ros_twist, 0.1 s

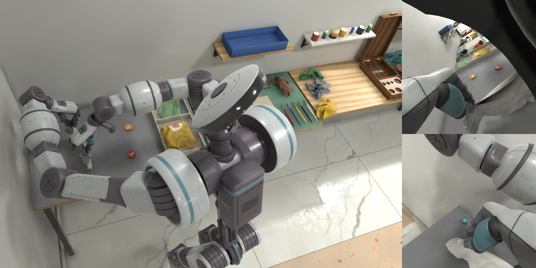R 602 301 163, 0 5 -100, 7 100 5, 0, tips 20 46 154, 31 60 154, 5 60 154. L 787 278 162, -1 -5 -100, 7 100 -5, 0, tips 21 -48 154, 30 -63 155, 6 -57 153. Base. Camera -381 511 1531, 45 -42 -78, -58 -81 10

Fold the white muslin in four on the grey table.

right_twist: {linear: {x: -0.004, y: -0.031, z: -0.093}, angular: {x: 0.00, y: 0.00, z: 0.00}}
right_gripper: {position: 0.000}
right_thumb: {thumb_x: 0.000, thumb_y: 0.000, thumb_z: 0.000}
right_index: {index_x: 0.000, index_y: 0.000, index_z: 0.000}
right_middle: {middle_x: 0.000, middle_y: 0.000, middle_z: 0.000}
left_twist: {linear: {x: 0.003, y: -0.023, z: -0.083}, angular: {x: 0.00, y: 0.00, z: 0.00}}
left_gripper: {position: 0.000}
left_thumb: {thumb_x: 0.000, thumb_y: 0.000, thumb_z: 0.000}
left_index: {index_x: 0.000, index_y: 0.000, index_z: 0.000}
left_middle: {middle_x: 0.000, middle_y: 0.000, middle_z: 0.000}
cmd_vel: {linear: {x: 0.000, y: 0.000}, angular: {z: 0.00}}
